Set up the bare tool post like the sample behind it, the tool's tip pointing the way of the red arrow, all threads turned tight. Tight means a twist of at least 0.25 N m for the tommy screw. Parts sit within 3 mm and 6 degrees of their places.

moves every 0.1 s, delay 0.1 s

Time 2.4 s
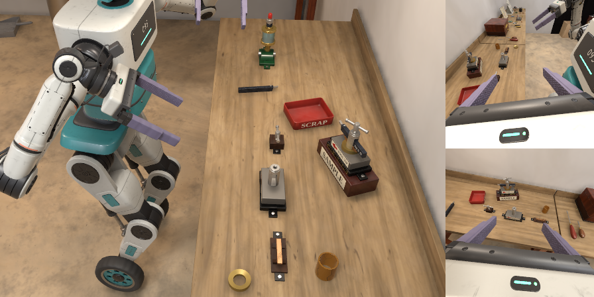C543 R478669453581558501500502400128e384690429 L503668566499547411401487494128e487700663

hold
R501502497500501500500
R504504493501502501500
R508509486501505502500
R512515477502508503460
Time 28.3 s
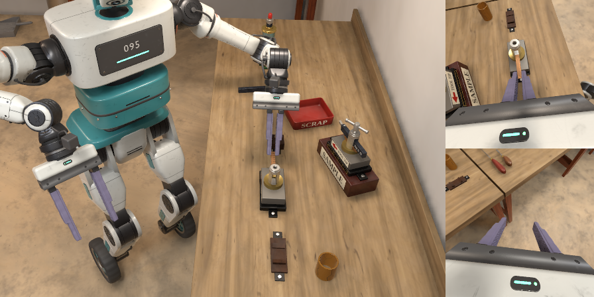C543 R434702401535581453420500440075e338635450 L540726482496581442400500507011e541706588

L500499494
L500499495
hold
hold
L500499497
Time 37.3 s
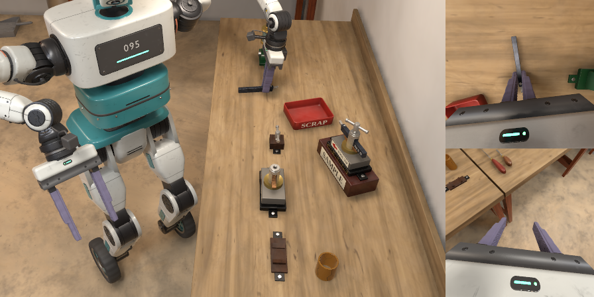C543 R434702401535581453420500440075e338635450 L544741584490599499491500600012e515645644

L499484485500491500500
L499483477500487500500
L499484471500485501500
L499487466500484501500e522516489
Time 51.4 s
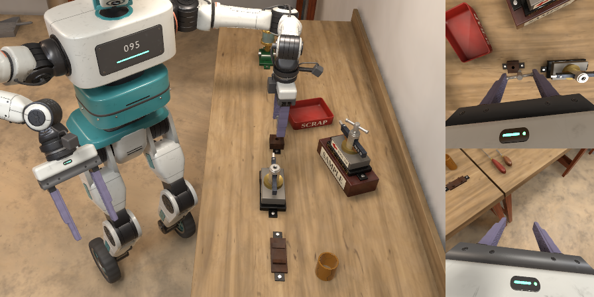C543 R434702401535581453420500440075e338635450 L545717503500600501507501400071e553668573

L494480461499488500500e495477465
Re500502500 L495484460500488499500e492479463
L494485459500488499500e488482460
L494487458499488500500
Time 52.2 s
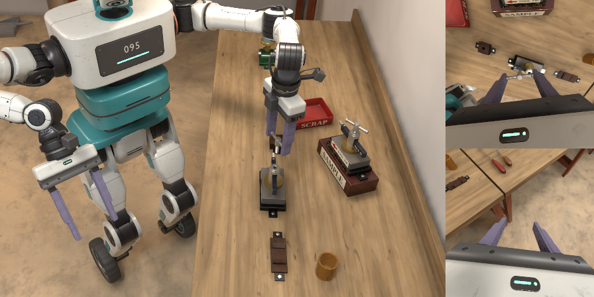C543 R434702401535581453420500440075e338635450 L540705468500600500542500409071e541656540

L498504486499496500500
L499503494
L500501498500499500500
hold
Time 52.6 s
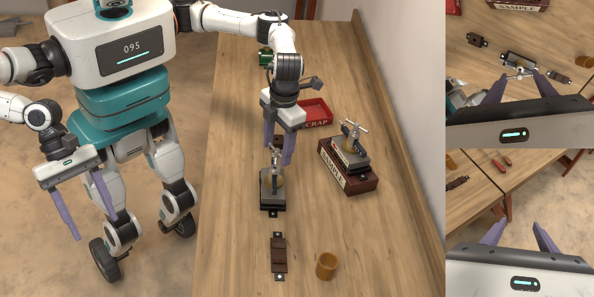C543 R434702401535581453420500440075e338635450 L539706463500600500547500412071e539656536

hold
L500501500
L500503500
L499506500
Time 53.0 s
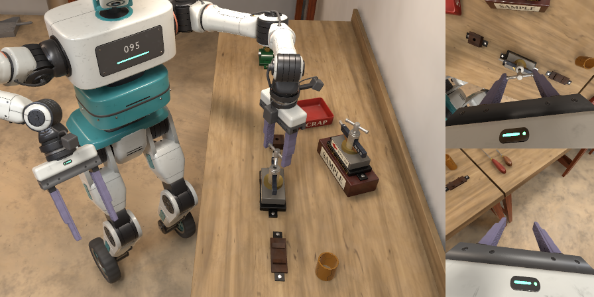C543 R434702401535581453420500440075e338635450 L539707463500600500548500412071e539656536

L499509501
L500510501
L501510500
L500510499
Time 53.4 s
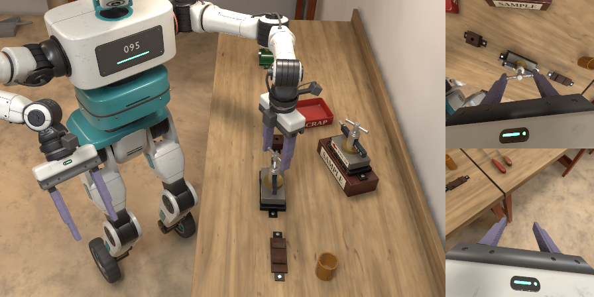C543 R434702401535581453420500440075e338635450 L539711463500600500548500412071e540658537

L500510500
L500507500
L500504500500504500500
L500503500500523499500
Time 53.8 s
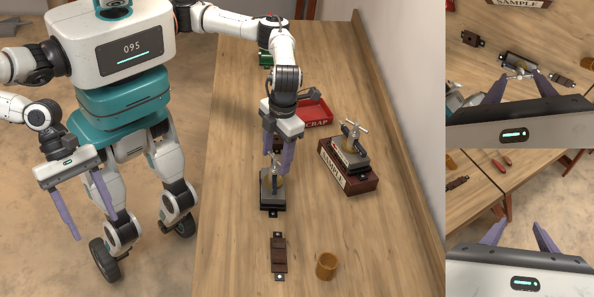C543 R434702401535581453420500440075e338635450 L539714463500600500546500411071e540660537

L500503500500544499500
L500503500500554500500
L500502500500555500500
L500502500500555500500
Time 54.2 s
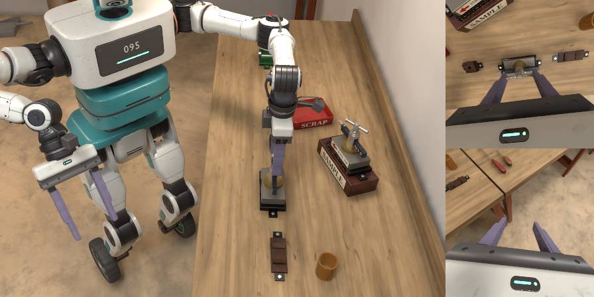C543 R434702401535581453420500440075e338635450 L539714463500600500476500403071e540660537

L500502500500556500500
L500502499500556500500
L500502499500552500500
L499500499500533500500
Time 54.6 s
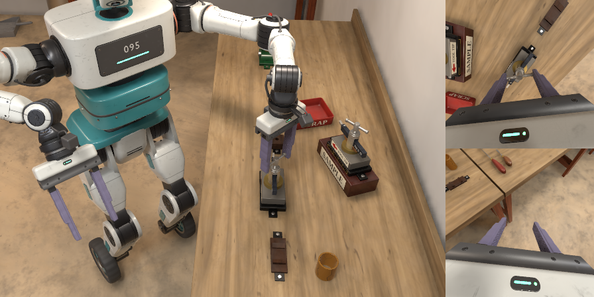C543 R434702401535581453420500440075e338635450 L539714463500600500410500456071e540660537

L499498499500513500500
L499497499
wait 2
L499497499500500500513
hold
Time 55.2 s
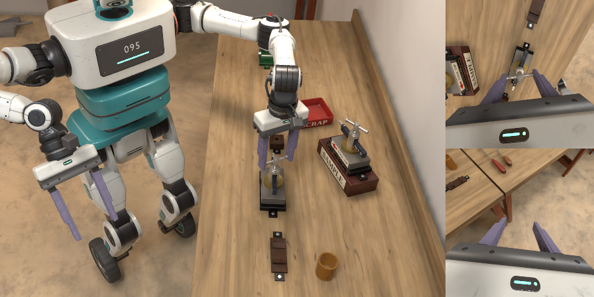C543 R434702401535581453420500440075e338635450 L539714463500600500408500460071e540660537

hold
hold
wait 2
L501499501
L500496501
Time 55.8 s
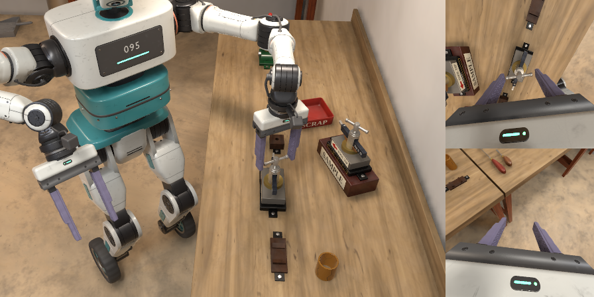C543 R434702401535581453420500440075e338635450 L538713463500600500408500460084e540659537

L501491500499501500500
L502487500497502499500
L504487501494503498500
L505490502490504498500
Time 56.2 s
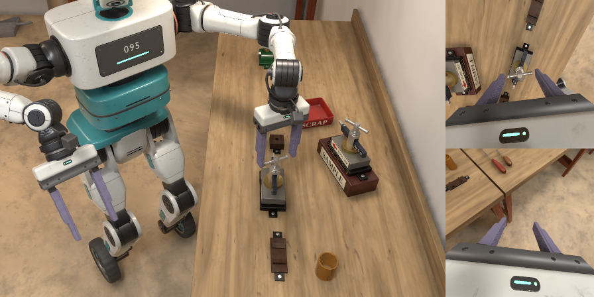C543 R434702401535581453420500440075e338635450 L539709463501600496407500462084e541657540

L508493503488506497500
L510496504487506497500
L510497504487506497500
L509498504487507497500
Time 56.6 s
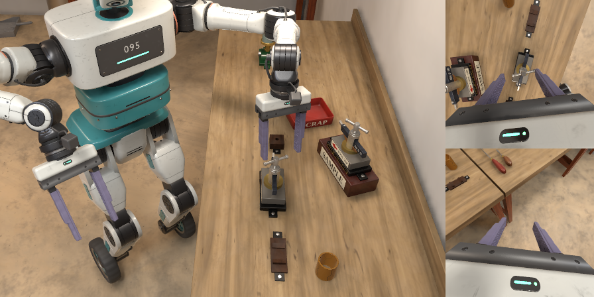C543 R434702401535581453420500440075e338635450 L543706464504597478405497470084e548660553

L509498504487507497500
L509499505487506497500
L510500505487506497500
L509499505487507497500
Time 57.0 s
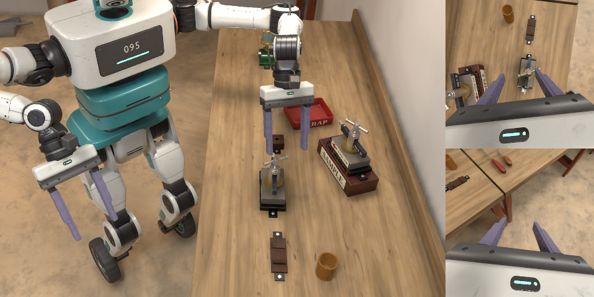C543 R434702401535581453420500440075e338635450 L547705466506591459402497480084e552664568

L509500504488507497500
L508502504488506497500
L506506503489505497500
L505509502491504498500
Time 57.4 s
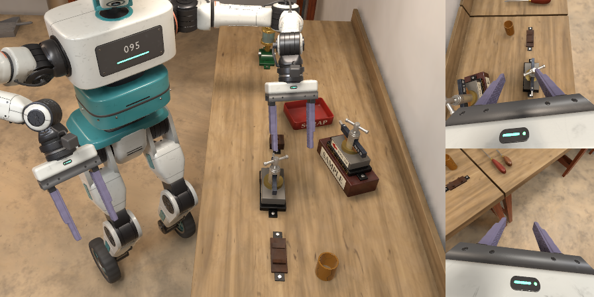C543 R434702401535581453420500440075e338635450 L551706468505580441400500491084e553669581

L503510501494503499500
L501509501
L504506498499501500500
L513502493
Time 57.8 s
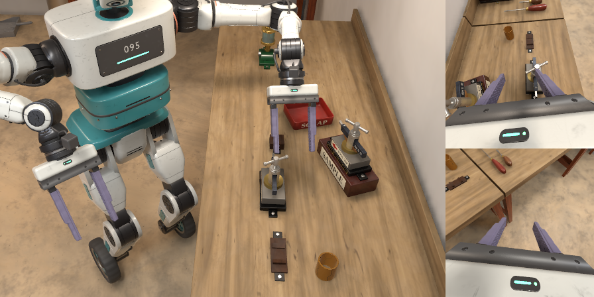C543 R434702401535581453420500440075e338635450 L552710468504577436400500494084e553671585

L516501488500500500500e501497487
L512500482
L504500479
L497501478
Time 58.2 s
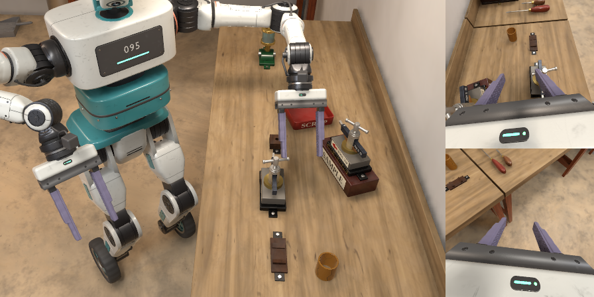C543 R434702401535581453420500440075e338635450 L557709462503577436400500495084e553671578

L489502481
L483503486
L479502494
L477501502
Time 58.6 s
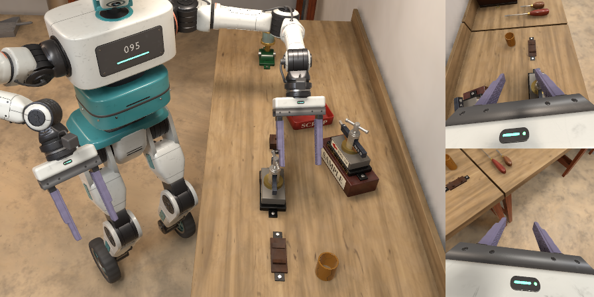C543 R434702401535581453420500440075e338635450 L550710456504577436400500494084e553671573

L480500510
L486501517
L491501516
L496502509
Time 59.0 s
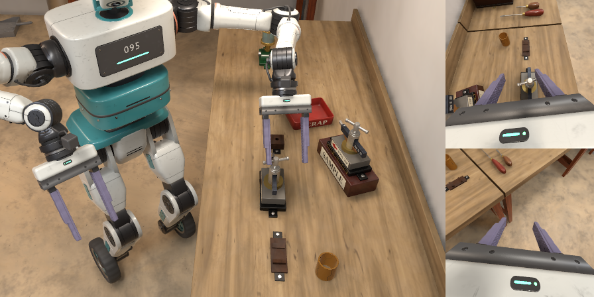C543 R434702401535581453420500440075e338635450 L544710460504576435400500494084e553671578

hold
L501501501
hold
L503500505
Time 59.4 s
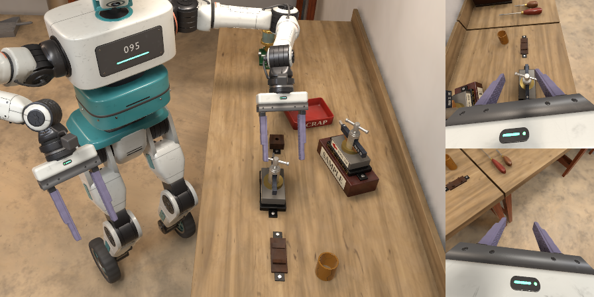C543 R434702401535581453420500440075e338635450 L544710462504576436400500494084e553671578

L506500514
L512501518
L517501515
L521500506
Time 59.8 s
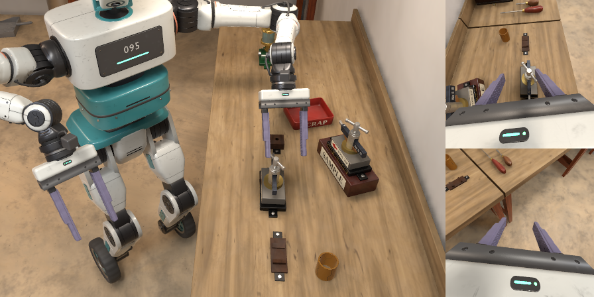C543 R434702401535581453420500440075e338635450 L547710467504576436400500494084e553671585

L522500499
L521499490
L515501483
L508501479
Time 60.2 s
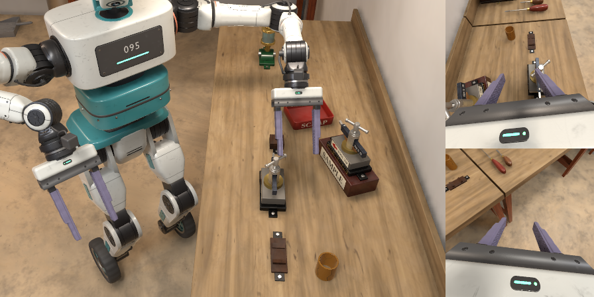C543 R434702401535581453420500440075e338635450 L556710464503577436400500495084e553671581

L500501478
L491502479
L484502484
L480502491e499498492
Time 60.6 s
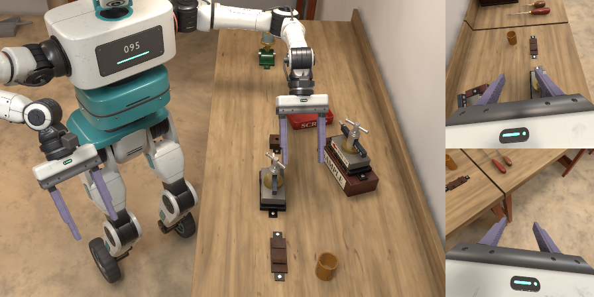C543 R434702401535581453420500440075e338635450 L554710457503577436400500495084e553672574

L477501499e500496499
L478500507
L482501515
L490501520
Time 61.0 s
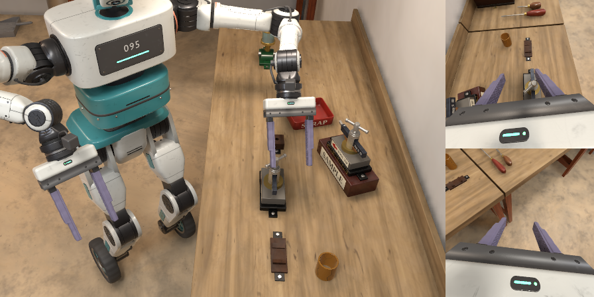C543 R434702401535581453420500440075e338635450 L545710459504576436400500494084e553671576

L499501522
L507501521
L515501517
L520501509
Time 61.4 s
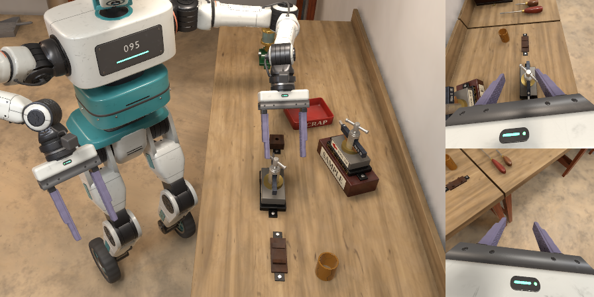C543 R434702401535581453420500440075e338635450 L547711467504576436400500494085e553671584

L523500501
L521500493
L517501486
L511501481
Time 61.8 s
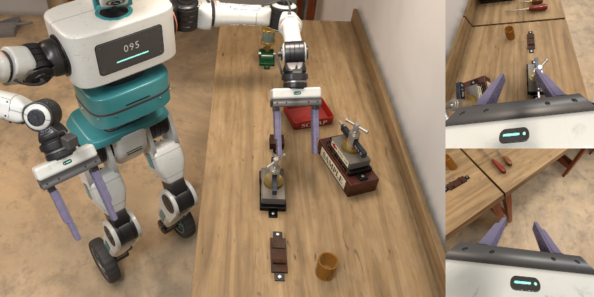C543 R434702401535581453420500440075e338635450 L556710465503577436400499495085e553671582

L503501478
L494501478
L486502481
L481502488
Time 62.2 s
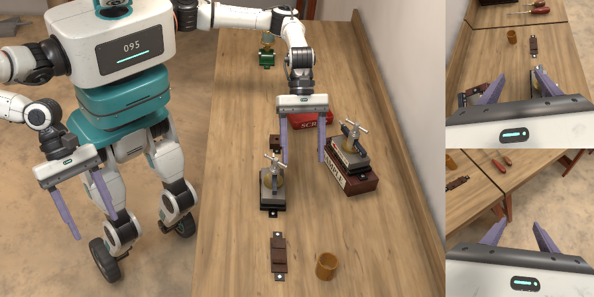C543 R434702401535581453420500440075e338635450 L554710457503577436400500495084e553671574

L478501496
L478500504
L481500512
L488501518e501496518
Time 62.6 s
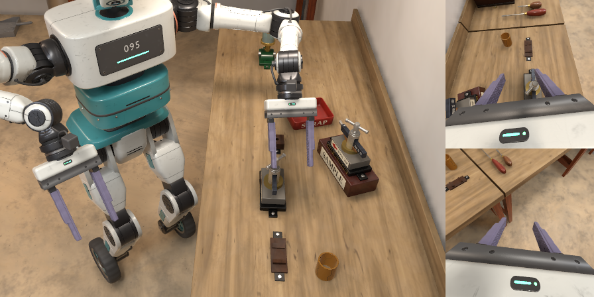C543 R434702401535581453420500440075e338635450 L546710458504576436400500494084e553672575

L496501522
L500501519
hold
L501501502
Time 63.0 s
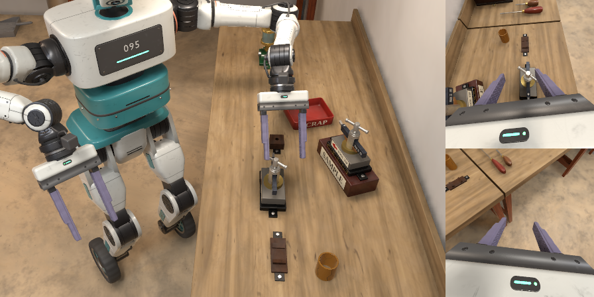C543 R434702401535581453420500440075e338635450 L545711465504576435400500494084e553670582

hold
hold
L509500506
L517500511
